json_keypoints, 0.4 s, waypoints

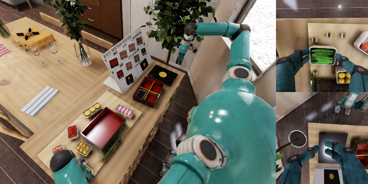R 429 -339 144, -1 0 -100, -24 97 0, 13, tips 0 -16 145, 12 15 147, -12 15 147. L 411 531 43, -1 -1 -100, 100 7 -1, 67, tips 0 44 145, 12 -40 147, -12 -40 147. Base. Camera 184 463 777, 36 -49 -79, -77 -64 4
{"right": {"points": [430.2, -338.7, 263.5, 433.1, -354.7, 143.5, 425.3, -322.4, 143.6], "thumb": [0.0, -15.7, 145.1], "index": [11.5, 14.6, 146.7], "middle": [-11.5, 14.9, 146.7]}, "left": {"points": [412.2, 531.7, 162.9, 454.4, 534.1, 42.4, 367.2, 528.0, 43.4], "thumb": [0.0, 44.2, 145.5], "index": [11.5, -40.3, 146.5], "middle": [-11.5, -40.4, 146.6]}, "base": [0.0, 0.0, 0.000]}

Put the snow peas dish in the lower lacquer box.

{"right": {"points": [430.2, -338.8, 263.5, 433.1, -354.7, 143.5, 425.3, -322.5, 143.6], "thumb": [0.0, -15.8, 145.1], "index": [11.5, 14.7, 146.6], "middle": [-11.5, 15.0, 146.6]}, "left": {"points": [413.8, 515.0, 214.6, 448.9, 515.7, 94.3, 376.3, 513.1, 95.0], "thumb": [0.0, 35.5, 144.6], "index": [11.5, -33.0, 145.7], "middle": [-11.5, -33.3, 145.8]}, "base": [-0.1, 0.0, 0.000]}
